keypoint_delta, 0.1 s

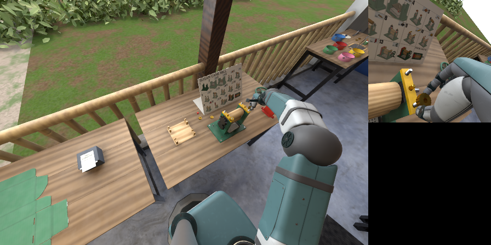R 433 637 529, 1 100 -1, 34 0 94, 11, tips 14 27 124, 18 61 125, 7 45 63. Base. Head 60 57. Camera 1628, 0 84 54, 100 0 0

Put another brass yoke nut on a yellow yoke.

R500501500504499511496499490t503519494i502482493m500500500 B500500500 E500500
